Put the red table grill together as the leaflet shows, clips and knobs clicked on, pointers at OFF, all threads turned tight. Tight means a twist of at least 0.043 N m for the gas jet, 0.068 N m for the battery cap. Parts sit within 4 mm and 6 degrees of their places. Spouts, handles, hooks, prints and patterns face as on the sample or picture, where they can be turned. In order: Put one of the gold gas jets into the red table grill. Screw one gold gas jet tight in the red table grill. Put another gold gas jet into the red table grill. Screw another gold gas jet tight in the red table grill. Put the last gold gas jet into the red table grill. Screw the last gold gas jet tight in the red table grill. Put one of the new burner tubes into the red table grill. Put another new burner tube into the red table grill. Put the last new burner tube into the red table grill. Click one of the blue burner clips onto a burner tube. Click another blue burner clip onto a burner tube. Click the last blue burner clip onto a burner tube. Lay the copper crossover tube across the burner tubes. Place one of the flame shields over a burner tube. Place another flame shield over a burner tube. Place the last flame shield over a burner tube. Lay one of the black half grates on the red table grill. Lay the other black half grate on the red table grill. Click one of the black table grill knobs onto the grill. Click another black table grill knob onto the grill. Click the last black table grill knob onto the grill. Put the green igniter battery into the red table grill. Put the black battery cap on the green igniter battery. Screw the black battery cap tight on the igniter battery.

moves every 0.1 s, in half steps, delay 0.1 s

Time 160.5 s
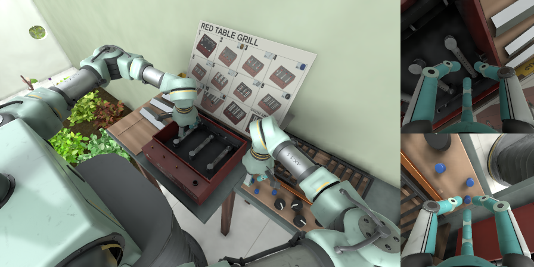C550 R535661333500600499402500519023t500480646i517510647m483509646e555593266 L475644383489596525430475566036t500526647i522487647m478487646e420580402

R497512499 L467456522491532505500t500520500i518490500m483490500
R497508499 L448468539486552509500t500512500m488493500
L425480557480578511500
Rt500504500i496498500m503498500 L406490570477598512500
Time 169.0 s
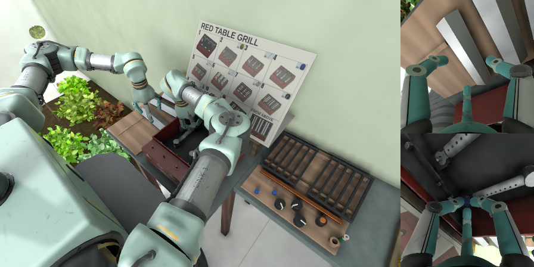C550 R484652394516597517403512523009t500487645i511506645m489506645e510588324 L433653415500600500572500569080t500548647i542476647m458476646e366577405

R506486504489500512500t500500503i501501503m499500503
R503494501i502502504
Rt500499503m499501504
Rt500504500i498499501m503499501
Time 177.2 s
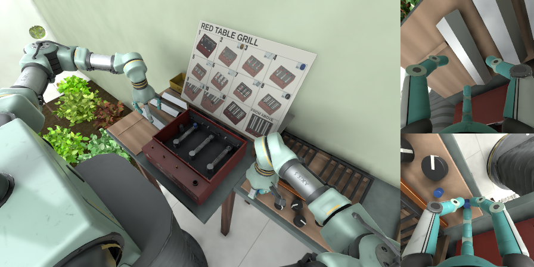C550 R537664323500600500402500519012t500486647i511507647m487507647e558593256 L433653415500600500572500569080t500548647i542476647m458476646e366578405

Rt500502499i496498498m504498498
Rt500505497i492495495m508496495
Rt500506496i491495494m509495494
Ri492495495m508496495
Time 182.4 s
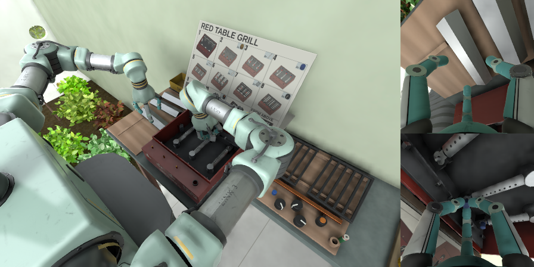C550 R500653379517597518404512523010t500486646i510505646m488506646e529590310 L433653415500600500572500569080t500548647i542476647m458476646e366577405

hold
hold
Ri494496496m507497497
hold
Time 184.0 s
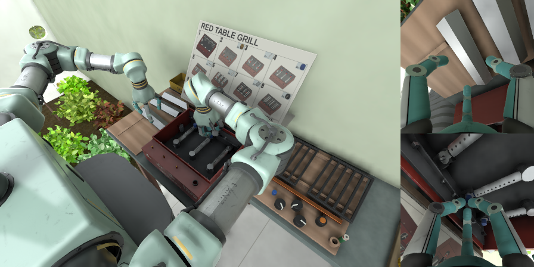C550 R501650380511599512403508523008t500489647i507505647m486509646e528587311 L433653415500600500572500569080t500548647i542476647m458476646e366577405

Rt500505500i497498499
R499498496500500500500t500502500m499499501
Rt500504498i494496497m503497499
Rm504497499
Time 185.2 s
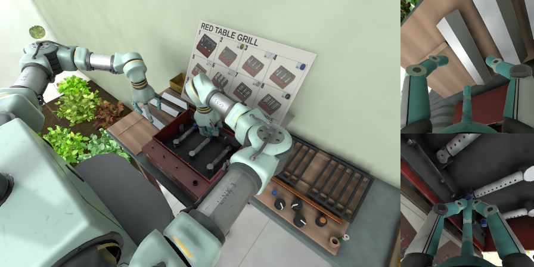C550 R501652380511599512403508523000t500492647i504503647m490506645e528588311 L433653415500600500572500569080t500548647i542476647m458476646e366577405

R501520497
R504524499t500503498i497498498
R504526499
R506528500t500508496i492496496m506497497
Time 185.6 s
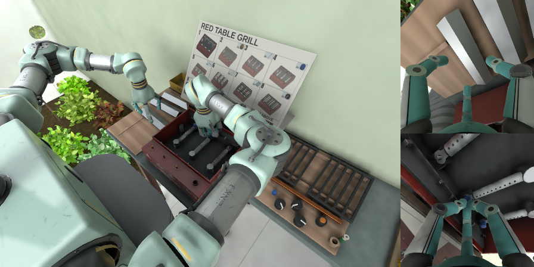C550 R500653380511599512403508523000t500491646i503502644m490506645e528589311 L433653414500600500572500569080t500548647i542476647m458476646e366578405

R506532500t500518490i481489487m518490489
R506536500t500526483i472484476m527485479
R504540501i472483476m526486479
R503544501
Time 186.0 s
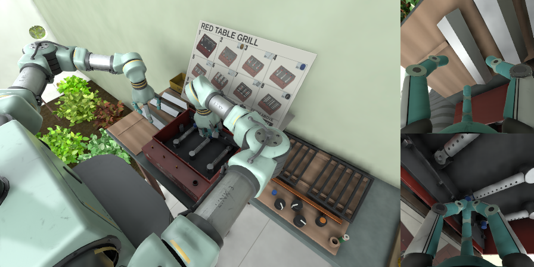C550 R501653380511599512403508523000t500493645i501503643m491503644e528590312 L433653414500600500572500569080t500548647i542476647m458476646e366578405

R503500501500500500500t500525484i472482476
R503500501498500501500
Ri473482476
Ri472482475
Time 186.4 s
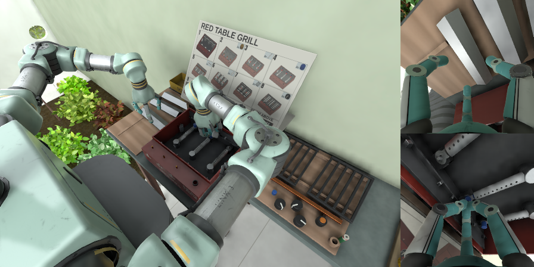C550 R501653380511599512403508523000t500493646i502502644m492503643e528589312 L433654415500600500572500569080t500548647i542476647m458476646e366578405

hold
hold
R502500499
R501486497
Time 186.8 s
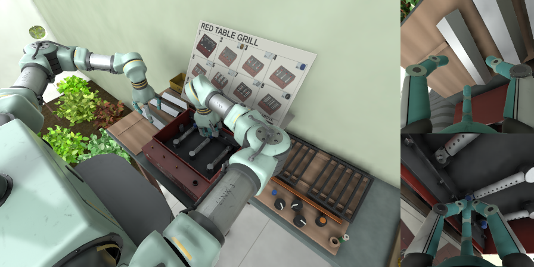C550 R501653380511599512403508523000t500493646i502502644m492503643e528589312 L433653415500600500572500569080t500548647i542476647m458476646e366578405

R501468497
R501448497
R503436497
R505434490499500503500t500516489i481486482m518493487
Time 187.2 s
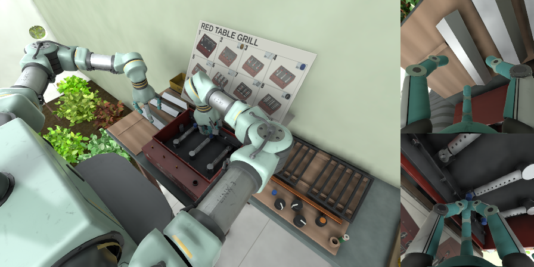C550 R501646381511599512403508523000t500494646i501504645m492501643e528584312 L433654415500600500572500569080t500548647i542476647m458476646e366577405

R511442483t500499497i500497496m503501498
R525452468t500488501i514505501m492508503
R541464448497502503500t500487501i515506502m491508504
R563476426495502504500
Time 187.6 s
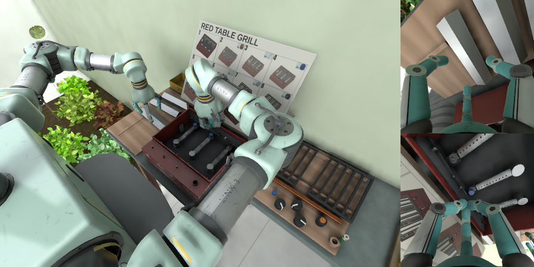C550 R503638377510599511403507523007t500487645i508506645m489505644e533578308 L433653415500600500572500569080t500548647i542476647m458476646e366577405

R578484408496502506500
R586492399496502506500
R588500394496502506500
R588510394493502504500
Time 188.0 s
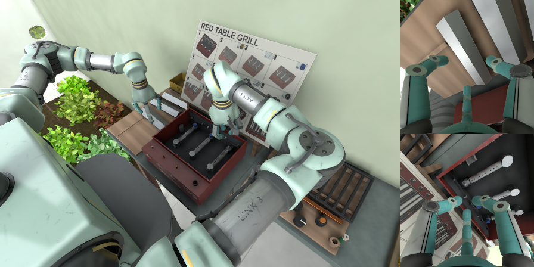C550 R517635362507599509403505524023t500480646i517510647m483509647e546577291 L434653415500600500572500569080t500548647i542476647m458476646e366577405

R588518394493500504500
R587524396493500504500
R589530396494502506500
R589536396494502506500
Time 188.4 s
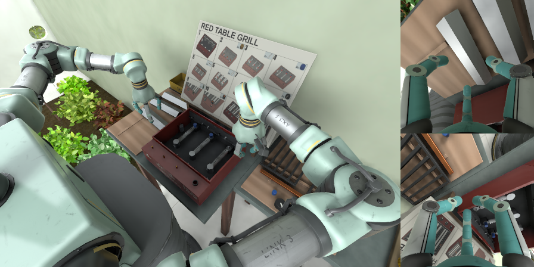C550 R533639343504600505403503524024t500480646i517510647m483509647e555579271 L433653415500600500572500569080t500548647i542476647m458476646e365578405

R586540399494502506500
R575540409493502504500
R561540426
R542540450
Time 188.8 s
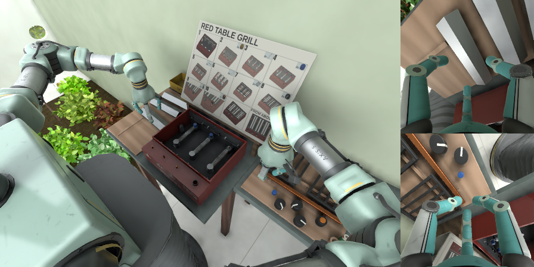C550 R548646326500600501403500525024t500480646i517510647m483509647e559582255 L433653415500600500572500569080t500548647i542476647m458476646e365578405

R524536471498500501500
R510530486
R502522495
R499512498
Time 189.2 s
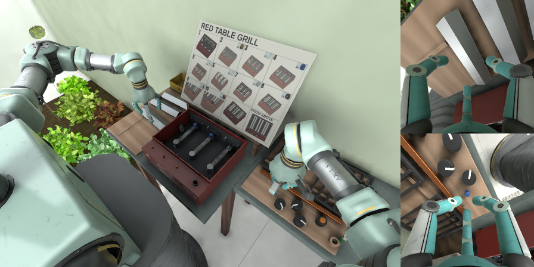C550 R552653321500600500403500525024t500480646i517510647m483509647e559585251 L433653415500600500572500569080t500548647i542476647m458476646e365578405

hold
hold
hold
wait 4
R497502497
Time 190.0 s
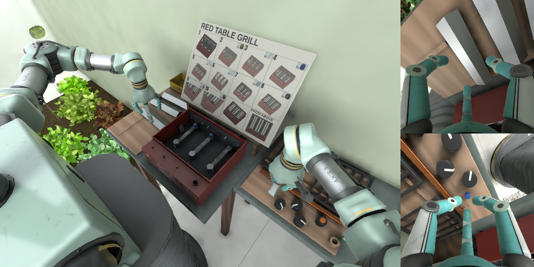C550 R552654321500600500403500525024t500480646i517510647m483509647e559586252 L433653415500600500572500569080t500548647i542476647m458476646e366578405

R497508497
R499512498
R499514498
R499516498
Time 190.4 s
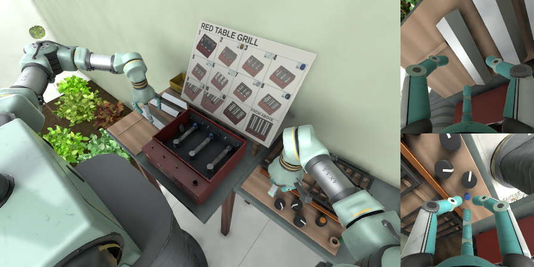C550 R552656321500600500403500525024t500480646i517510647m483509647e559587252 L433653415500600500572500569080t500548647i542476647m458476646e365578405

R497520499
R499524498
R499526498
R499522498
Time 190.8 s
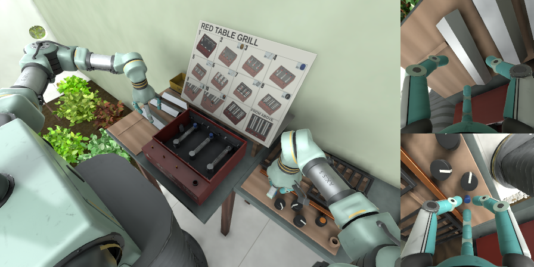C550 R552661321500600500403500525024t500480646i517510647m483509647e559590252 L433653415500600500572500569080t500548647i542476647m458476646e365578405

R499516498
R499510498
R499506496
hold
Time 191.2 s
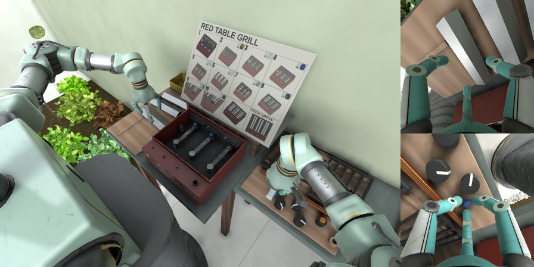C550 R552663321500600500403500525024t500480646i517510647m483509647e558591252 L433653415500600500572500569080t500548647i542476647m458476646e365578405

hold
R499498498
Rt500505500i495497500m505498500
hold
Rt500505500i495497500m505497500
